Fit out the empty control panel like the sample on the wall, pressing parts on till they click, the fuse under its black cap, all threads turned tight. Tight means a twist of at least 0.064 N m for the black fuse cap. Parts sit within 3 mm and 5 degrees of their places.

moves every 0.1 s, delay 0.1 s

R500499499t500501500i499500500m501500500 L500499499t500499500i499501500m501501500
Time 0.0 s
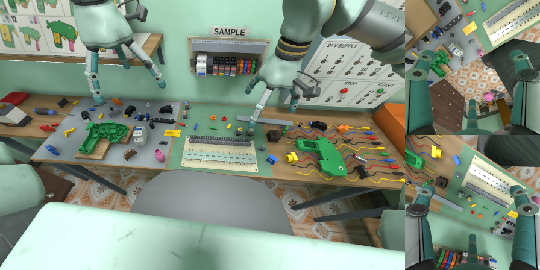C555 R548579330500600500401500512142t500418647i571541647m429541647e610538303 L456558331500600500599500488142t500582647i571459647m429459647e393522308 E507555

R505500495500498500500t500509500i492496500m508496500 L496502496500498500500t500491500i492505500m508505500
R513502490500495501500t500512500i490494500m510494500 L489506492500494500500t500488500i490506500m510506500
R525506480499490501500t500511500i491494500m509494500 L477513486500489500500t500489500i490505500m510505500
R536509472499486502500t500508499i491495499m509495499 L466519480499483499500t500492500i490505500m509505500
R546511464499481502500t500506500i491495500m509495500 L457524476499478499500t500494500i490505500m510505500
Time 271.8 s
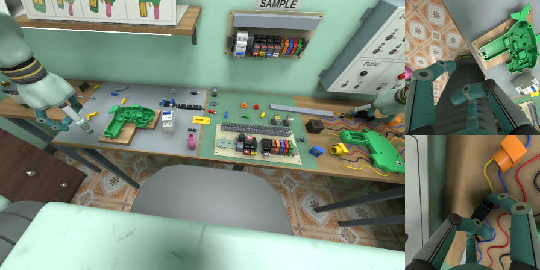C555 R676613360523587543458549423062t500526606i541519648m458519648e640556268 L412585320500600500512500599060t500472606i538478647m463478646e362540271 E507555

R483463482499497500500
R467464477496492501500
R453472476494486501500
R443479478491481501500
R440483481491479501500
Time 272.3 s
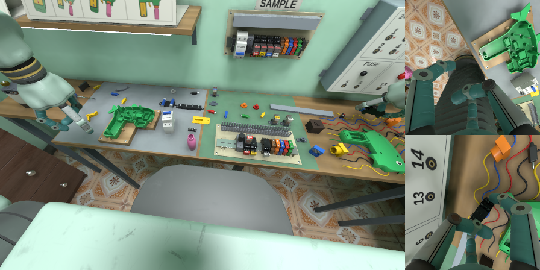C555 R663600352518589541467545417062t500526606i541519648m458519648e644550257 L412585320500600500512500599060t500472606i538478647m463478646e362540271 E507555

R439487483490476501500
R440491483490474502500
R441495482491472502500
R442497483492471502500
R443498483493470503500
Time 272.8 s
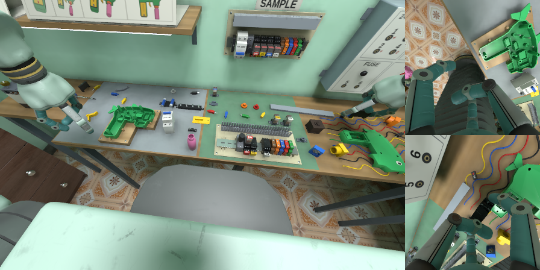C555 R639596345505594533497533406062t500526606i541519648m458519648e644548256 L412585320500600500512500599060t500472606i538478647m463478646e363540271 E507555

R443498484493469503500e497493508
R444497484494468504500
R444497484495468505500
R445498483497468506500
R444499483498468506500
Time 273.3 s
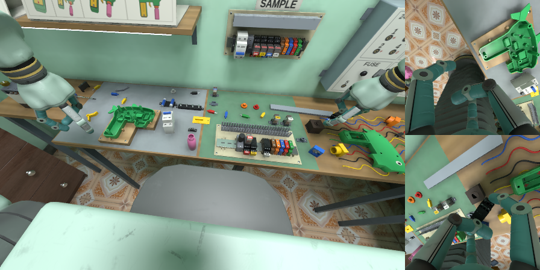C555 R611595337485597520545525414062t500526606i541519648m458519648e643545259 L412586320500600500512500599060t500472606i538478647m463478646e363540271 E507555

R444499483499469507500
R444498483500470507500
R444498483501471508500
R443498483502471509500
R442499483503473509500
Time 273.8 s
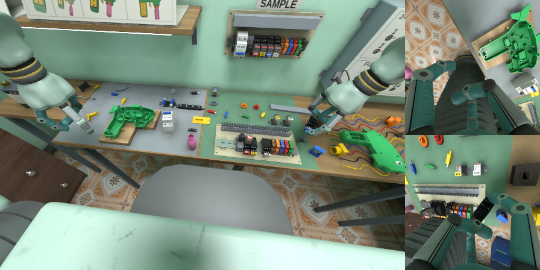C555 R585595329469595509577531444062t500526606i541519648m458519648e641546265 L412586320500600500512500599060t500472606i538478647m463478646e363540271 E507555

R441500483504475509500e491503521
R442502482504477508500e489502523
R444504483503480508500
R452509485503484507500
R462512488502488506500
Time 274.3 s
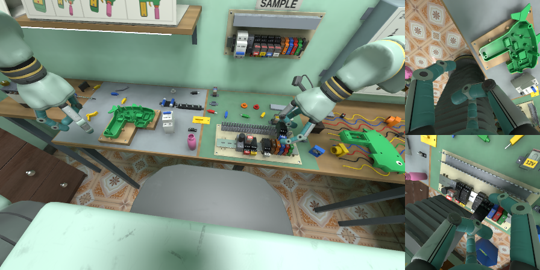C555 R559596321456590499587543477062t500526606i541519648m458519648e636547275 L412585320500600500512500599060t500472606i538478647m463478646e363540271 E507555

R477514492501493504500
R490514496
R498510498500499501500
hold
R501500499501500501500
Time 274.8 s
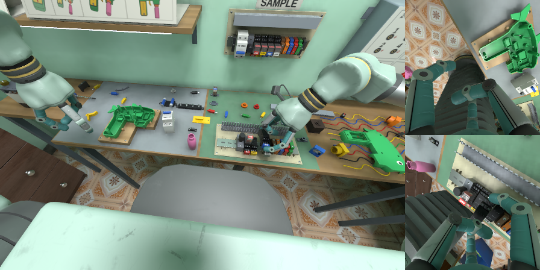C555 R550601319452588496587547485062t500526606i541519648m458519648e635551278 L412585320500600500512500599060t500472606i538478647m463478646e363540271 E507555

hold
hold
hold
hold
hold
hold
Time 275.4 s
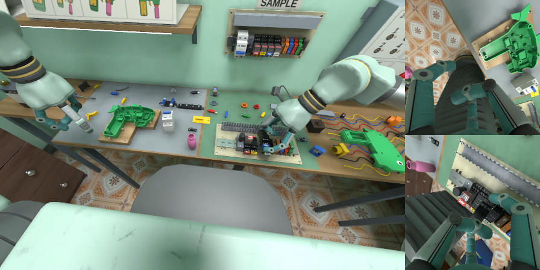C555 R550602319451587497587548485062t500526606i541519648m458519648e635551278 L412585320500600500512500599060t500472606i538478647m463478646e363540271 E507555

R501500499
hold
hold
R501499499
hold
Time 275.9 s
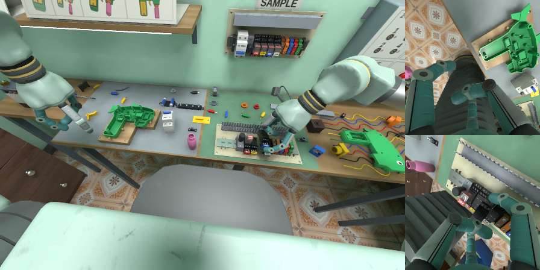C555 R551602319451587497587548485062t500526606i541519648m458519648e635551278 L412585320500600500512500599060t500472606i538478647m463478646e363540271 E507555

hold
R501499500499501497500
R501502501499503495500
R500513501499503495500
R500523499
R500521498
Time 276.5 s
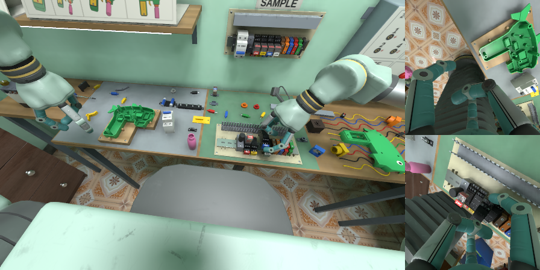C555 R551603319455589497588544482062t500526606i541519648m458519648e634551279 L412585320500600500512500599060t500472606i538478647m463478646e363540271 E507555

hold
hold
hold
hold
hold
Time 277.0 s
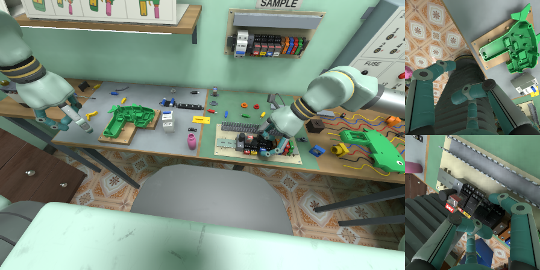C555 R551609319456590497588543482062t500526606i541519648m458519648e634553280 L412585320500600500512500599060t500472606i538478647m463478646e363540271 E507555

R500498499501498495500
R500498499501496490500
hold
R499500499500498495500
R500505499
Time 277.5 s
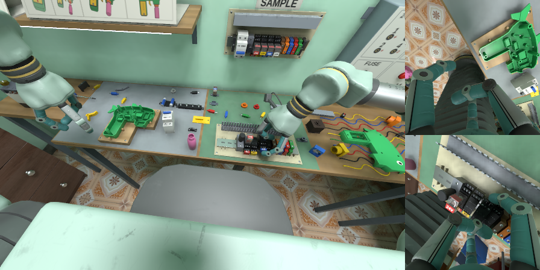C555 R551609319464593496592535486062t500526606i541519648m458519648e632551283 L412585320500600500512500599060t500472606i538478647m463478646e363540271 E507555

R501509498
R501509498
R501508498
R501507499
R501505499
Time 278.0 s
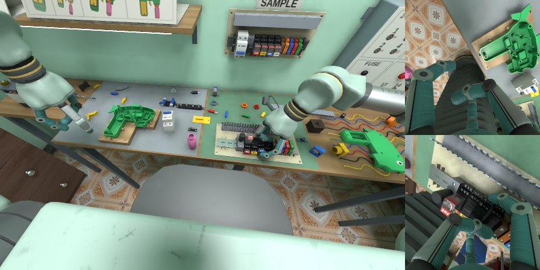C555 R551612319465593496593535486060t500526606i540517647m458517647e631552284 L412585320500600500512500599060t500472606i538478647m463478646e363540271 E507555

R501505498
R500505497500500500500
R500505496503500500500
R500505495506500500500
R500506495507500500500
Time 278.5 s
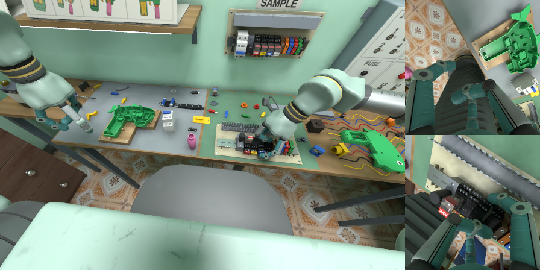C555 R551613319465594501593535487060t500526606i540516646m457517647e632553283 L412585320500600500512500599060t500472606i538478647m463478646e363540271 E507555

R500506496506500500500
hold
R500505498501500500500
hold
hold
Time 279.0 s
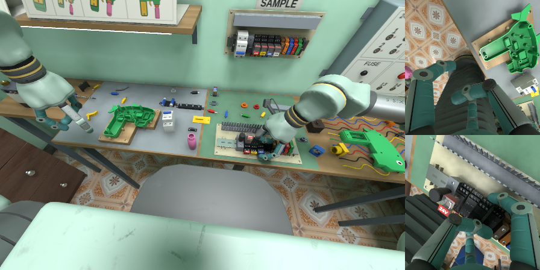C555 R551613319466594506593534489060t500526606i541516647m458516646e633553282 L412585320500600500512500599060t500472606i538478647m463478646e363540272 E507555

hold
R500498498 Le500495501
R500491498
R500486498
R501485498
R501488498
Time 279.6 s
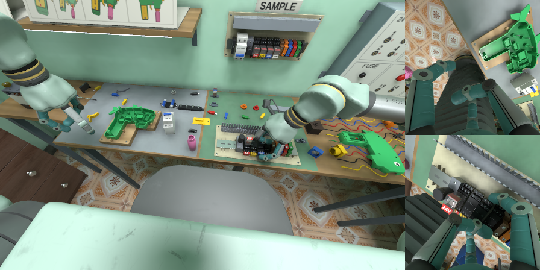C555 R551613318466594505593535489061t500526606i541518647m458518647e633552281 L412587320500600500512500599060t500472606i538478647m463478646e363541271 E507555

hold
hold
hold
R501498500499500504500
R501497501498501507500
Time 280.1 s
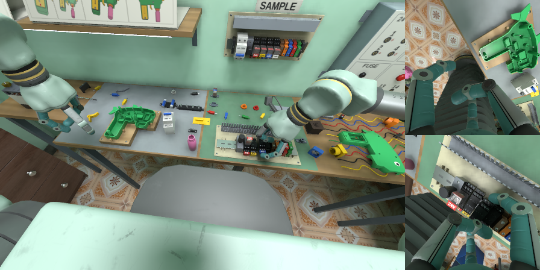C555 R551610318465594506593535489061t500526606i541518647m458518647e633552281 L412587320500600500512500599060t500472606i538478647m463478646e363541271 E507555

R501497502497501509500
R501498502497501508500
R501500502496501506500
R501502502496501503500
R500503501
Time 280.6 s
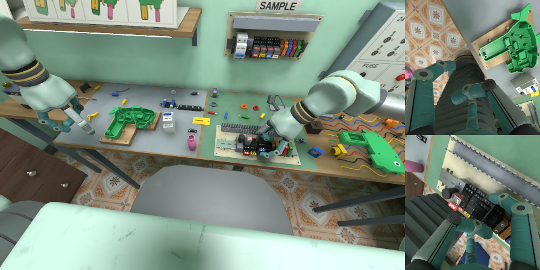C555 R551610319455589501588544486061t500526606i541518647m458518647e635555278 L412587320500600500512500599060t500472606i538478647m463478646e363541271 E507555

R500503500
hold
hold
hold
hold
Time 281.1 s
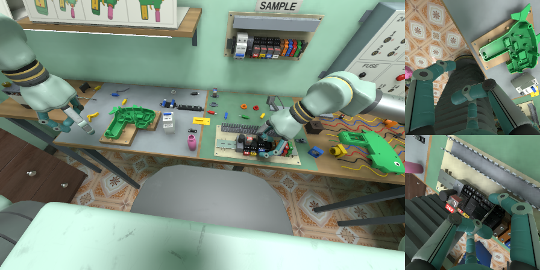C555 R551611319455589500588545485061t500526606i541518647m458518647e635555279 L412587320500600500512500599060t500472606i538478647m463478646e363541271 E507555

hold
R501499499499500503500
R502499499499500505500
R502499499499500505500
hold
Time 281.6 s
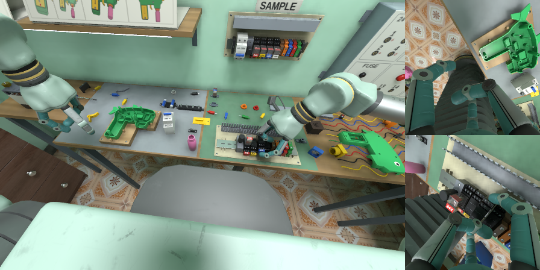C555 R551611319451587499586548484061t500526606i541518647m458518647e636556277 L412587320500600500512500599060t500472606i538478647m463478646e363541271 E507555

R500502499
R500504500
R500506499
R500504499
R500504499
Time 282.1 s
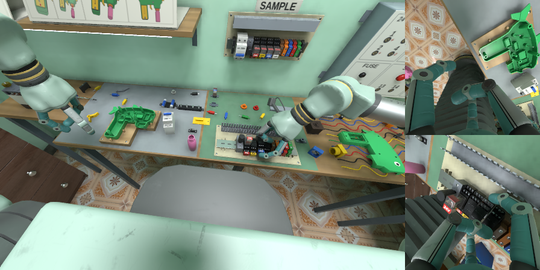C555 R551613319451587499586549484061t500526606i541518647m458518647e636558277 L412587320500600500512500599060t500472606i538478647m463478646e363541271 E507555

R500503499
R500502498
R500501497
R500501496503500499500
R500501496507499499500
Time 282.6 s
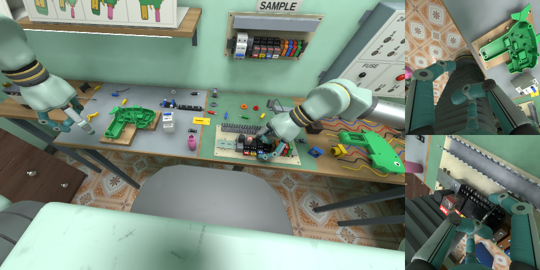C555 R551615319451587500586549484061t500526606i541518647m458518647e636558277 L412587320500600500512500599060t500472606i538478647m463478646e363541271 E507555

hold
R501500497
hold
R500499499
hold
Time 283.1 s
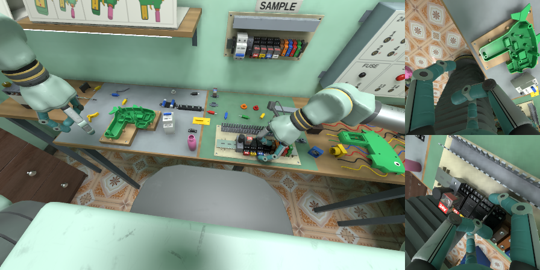C555 R551615319451587504586549488061t500526606i541519647m458518647e637559275 L412587320500600500512500599060t500472606i538478647m463478646e363541271 E507555

hold
hold
Rt500500504i510506500m490506500
Ri521512499m482511499
Ri521512498m479512498
Ri513508498m488508498
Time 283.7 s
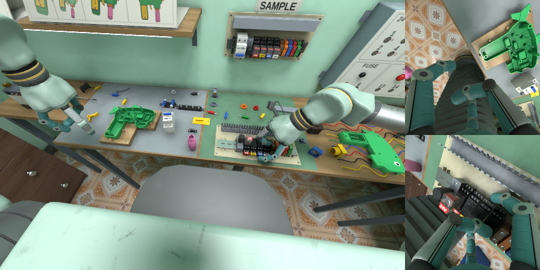C555 R551615319451587504586549488078t500526609i552526648m448525647e636559275 L412587320500600500512500599060t500472606i538478647m463478646e363541271 E507555

Ri503504498m502501500
Ri499502498m508497501
Rt500500497i496500498m508496501
Rt500500496i495498499
Rt500500496i496496500
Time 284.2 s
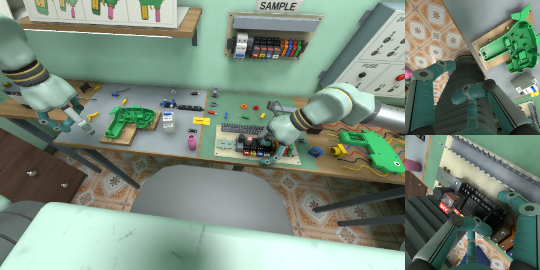C555 R551615319451587504586549488080t500526609i551529646m447527647e636559276 L412587320500600500512500599060t500472606i538478647m463478646e363541271 E507555

Ri498495502
Ri501498502m501500500
Ri502502501m501502500
Ri501504500
R501498499t500500501m501502500
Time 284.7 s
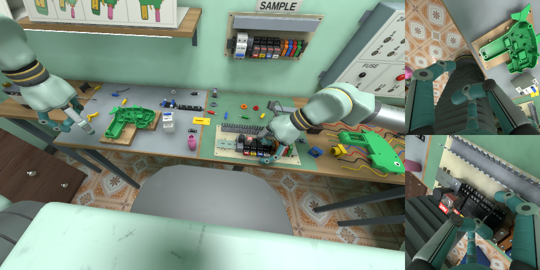C555 R551615319451587504586549488077t500526605i550526647m449527647e636559275 L412587320500600500512500599060t500472606i538478647m463478646e363541271 E507555

R501490499
R500480499500500499500
R500474499500500490500t500500502
R500475500499500480500
R500484501498499468500t500500501e465456548
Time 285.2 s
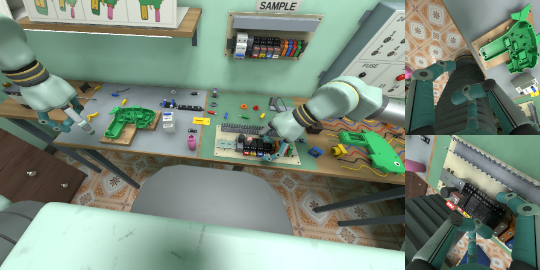C555 R551609319457590504589543488078t500526607i550529647m450528647e634552280 L412587320500600500512500599060t500472606i538478647m463478646e362541271 E507555

R500495501497499463500t500500498e453454555
R500503501498499469500t500500497
R501508501499500480500
hold
R502503499500500497500
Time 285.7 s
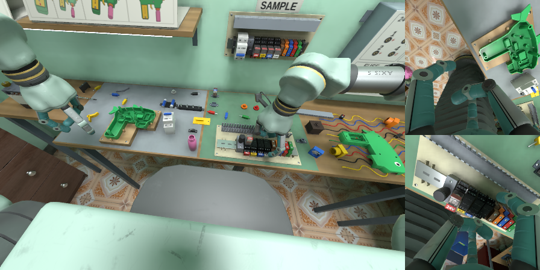C555 R553608319498600501599502488078t500526605i550529647m450528647e620539296 L412587320500600500512500599060t500472606i538478647m463478646e363540271 E507555

R501500498500500499500
Rt500500501
R500499499
Ri491495500m509495500
Rt500500502i483490501m517491501
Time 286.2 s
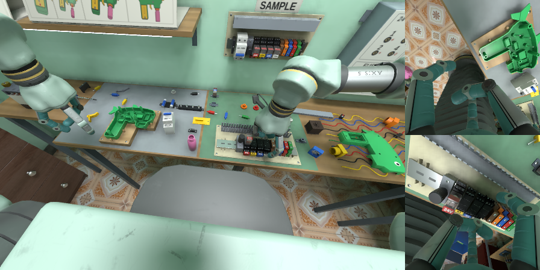C555 R553609319500600500599500488078t500526605i550528647m450528647e618539297 L412587320500600500512500599060t500472606i538478647m463478646e363541271 E507555

Ri487492502m513493502
Rt500500502i488493502m512493502
R501499499t500500502i487493501m512493501
Rt500500502i486492500m514492500
Ri486492499m514492499
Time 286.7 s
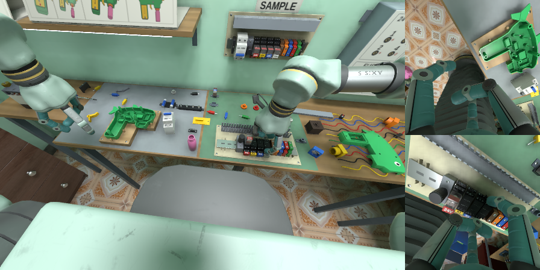C555 R553609319500600500599500488047t500526608i529517649m470517649e618539297 L412587320500600500512500599060t500472606i538478647m463478646e363541271 E507555

Ri486492498m514492498
hold
Ri494497498m507496498
hold
hold
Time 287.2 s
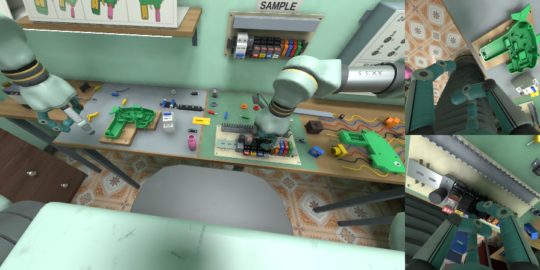C555 R553609319500600500599500488024t500526609i514508647m485508647e618539297 L412587320500600500512500599060t500472606i538478647m463478646e363541271 E507555

hold
hold
hold
R501502499
R501504499
R500506499
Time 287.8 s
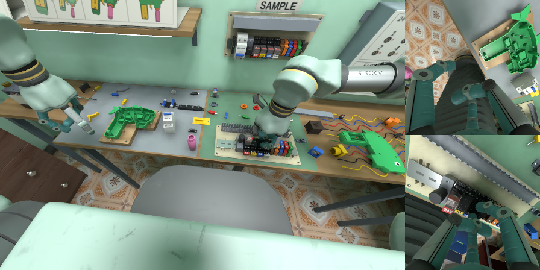C555 R553609319500600500599500488022t500526609i513508646m487508646e619540297 L412587320500600500512500599060t500472606i538478647m463478646e363541271 E507555

R500506499
R500507499
R501509498i501499501m499501501
R501511498i501499502m498501502
R501512498i502499503m497502504
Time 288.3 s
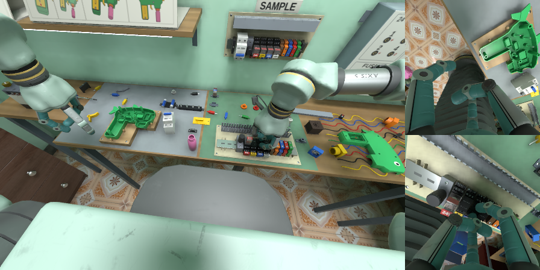C555 R553611320500600501599500488021t500526609i513508646m488507645e618540297 L412587320500600500512500599060t500472606i538478647m463478646e363541271 E507555

R501499499500500500500m496503504
Ri502498503
R500501499499500501500
Ri501501498m498502499
R501502498i502502497m498502498
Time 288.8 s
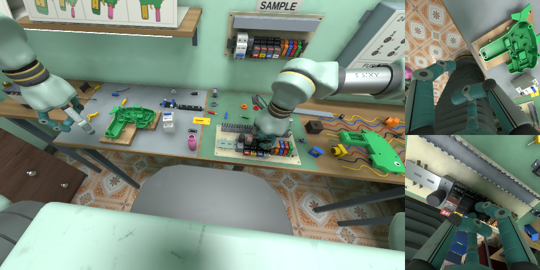C555 R553610320500600501599500488021t500526609i512507648m487507647e618540297 L412587320500600500512500599060t500472606i538478647m463478646e363540271 E507555

Ri504503498m498502498
R501499498i503502498m497502499
R501489498500501500500i501500501m497502501
R503480500500504500500i499499502m498501503
R509477505500517500500m501499502
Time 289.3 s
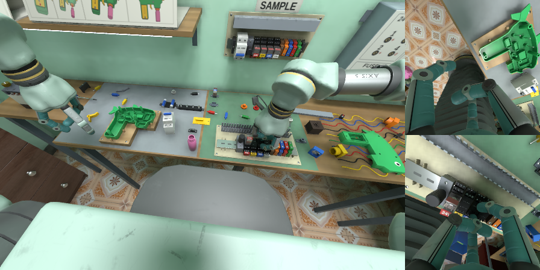C555 R553609319500600500599500487025t500526609i516509645m485509645e619539296 L412587320500600500512500599060t500472606i538478647m463478646e363541271 E507555

R513483508500524500500i498499501
R511491506
R506497502500508500500i499499500
Rm501499500
R500499499
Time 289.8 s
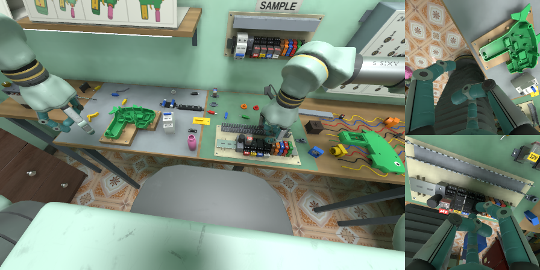C555 R556604322500600500594500465023t500526609i514508647m486508647e620537294 L412587320500600500512500599060t500472606i538478647m463478646e363541271 E507555

hold
R502497500500502500500
R504495502501506500500
R510494507501519500500
R517493513500535500500
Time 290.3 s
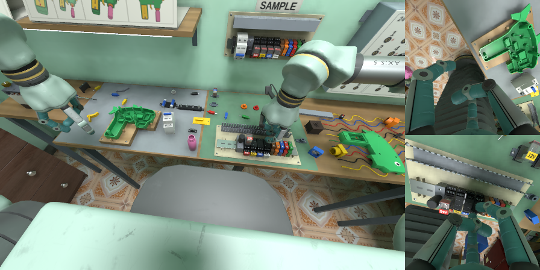C555 R557603322500600501592500461022t500526609i513508647m487508647e621537293 L412587320500600500512500599060t500472606i538478647m463478646e363541271 E507555

R523494516500547501500
R525495516500553501500
R525497515500554500500
R524497515500554500500
R523498515500554500500
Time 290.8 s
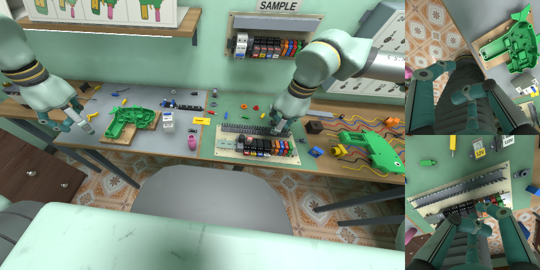C555 R567601330500600500541500409022t500526609i513508647m487508647e625540290 L412587320500600500512500599060t500472606i538478647m463478646e363541271 E507555

R522498514500554500500
R522499514500555500500
R522499514500555500500
R522500514500555500500
R523499515500554500500
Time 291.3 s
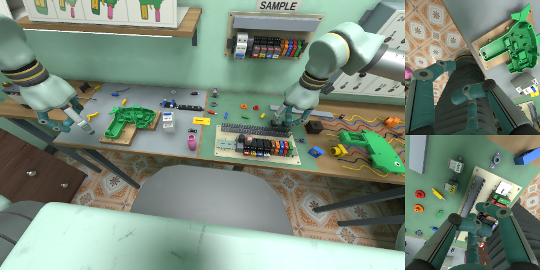C555 R576601337500600500458500409022t500526609i513508647m487507647e628544288 L412587320500600500512500599060t500472606i538478647m463478646e363541271 E507555

R523500515500554500500
R524501516500553500500
R524502515500551499500
R524503515500548499500
R521505513500541500500
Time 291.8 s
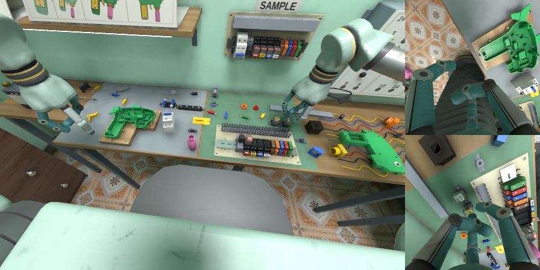C555 R587602344500600500405500469022t500526609i513508647m487507647e628548287 L412587320500600500512500599060t500472606i538478647m463478646e363541271 E507555

R518506511501534500500
R513507508501524500500
R508507505501515499500
R504506502500507500500
hold
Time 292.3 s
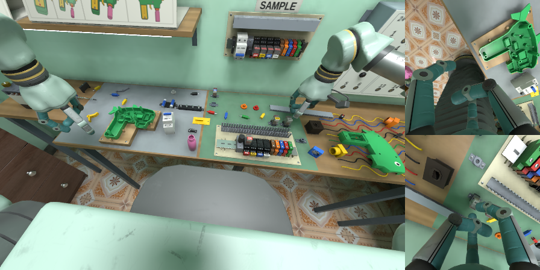C555 R593605348500600500401500510022t500526609i513508647m487507647e628551287 L412587320500600500512500599060t500472606i538478647m463478646e362541271 E507555

hold
hold
hold
hold
hold
Ri505503500m495503500
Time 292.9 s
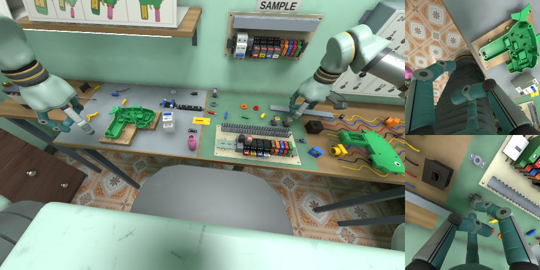C555 R593606349500600500401500512022t500526609i513508647m487507647e628551287 L412587320500600500512500599060t500472606i538478647m463478646e363541271 E507555

Ri510506499m491506499
Ri510506499m490506499
Ri512507500m489507500
Rm491505500
hold
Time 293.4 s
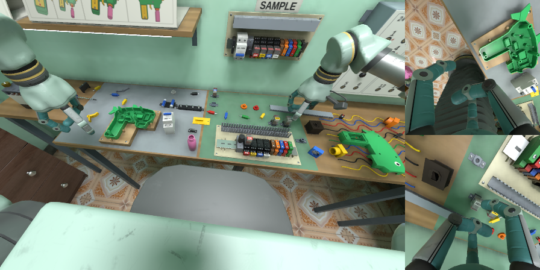C555 R593606349500600500401500512040t500526609i525514646m475514646e628551287 L412587320500600500512500599060t500472606i538478647m463478646e363541271 E507555

hold
hold
hold
hold
R500511498
R501522498500499499500
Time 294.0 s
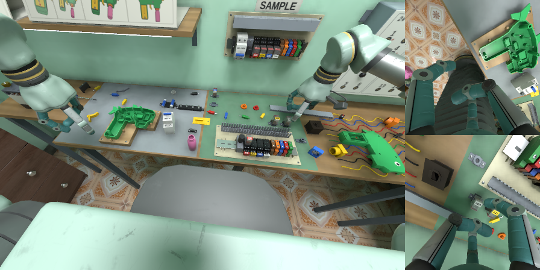C555 R593606349500600500401500512046t500526609i529517647m471517646e628552287 L412587320500600500512500599060t500472606i538478647m463478646e363541271 E507555

R501528498
R501523499
R500514499
hold
hold
